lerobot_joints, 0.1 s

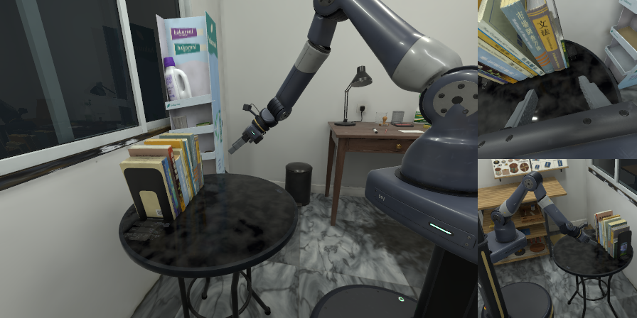R joints 66 53 89 -84 -31 53, 405 -484 171, 70 -31 -64, -41 -91 0, 70. Torso joints 501. Base. Camera 589 306 390, -24 -92 -31, -96 26 -4
{"j1.pos": 65.6, "j2.pos": 53.0, "j3.pos": 89.0, "j4.pos": -84.1, "j5.pos": -30.8, "j6.pos": 53.5, "grip.pos": 64, "t1.pos": 501.0, "forward.pos": 0.0, "left.pos": 0.0, "turn_left.pos": 0.0}

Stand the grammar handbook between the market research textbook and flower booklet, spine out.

{"done": true}
